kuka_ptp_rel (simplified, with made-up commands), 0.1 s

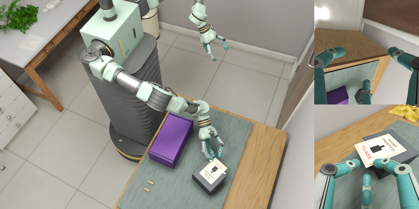R joints 86 9 -140 69 -159 88 51, 686 -266 94, 60 -63 -50, -80 -42 -43, 31, tips 0 -24 147, 21 12 147, -20 12 146. L joints 102 62 -114 133 -148 75 101, 487 264 226, 53 -9 -84, 66 66 35, 94, tips 0 55 147, 48 -28 147, -48 -27 147. Torso joints 438. Base. Camera 768 -766 1314, -33 45 -83, 88 46 -10

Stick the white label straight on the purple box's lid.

R: PTP_REL {A1 -0.23, A2 0.28, A3 0.23, A4 -1.03, A5 0.11, A6 -1.04, A7 -0.52}
R: GRIP(32.0)
L: GRIP(94.4)
